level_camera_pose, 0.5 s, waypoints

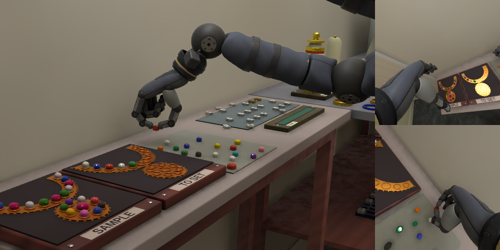R -57 326 1208, 0 100 -1, -99 0 15, 2, tips 18 33 107, 19 58 108, 7 44 68, -10 41 60, -21 40 54. L -75 -6 887, 0 100 0, 95 0 -31, 96, tips 15 12 123, 21 -106 124, 4 -106 125, -13 -107 122, -28 -104 102. Camera 360, 1 25 97, 100 -4 0
R486582552500600499401500515002t500500500i500500500m500500500r500500500l500500500 L481499472500600500595500469096t500500500i500500500m500500500r500500500l500500500

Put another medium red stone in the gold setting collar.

R483577522500600500400500504000t500504498i501495498m500500496r500501497l500501498
